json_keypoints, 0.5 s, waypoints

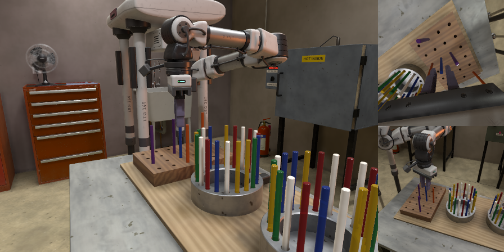R 600 -204 146, 0 0 -100, -95 31 0, 22. Base. Camera 1190 -480 289, -86 45 -23, 46 89 -2
{"arm": {"points": [600.9, -203.9, 266.5, 620.7, -210.3, 146.4, 580.2, -197.3, 146.6]}, "base": [0.0, 0.0, 0.000]}

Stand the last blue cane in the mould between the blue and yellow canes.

{"arm": {"points": [600.2, -203.6, 251.8, 609.4, -206.7, 131.7, 590.0, -200.4, 131.8]}}
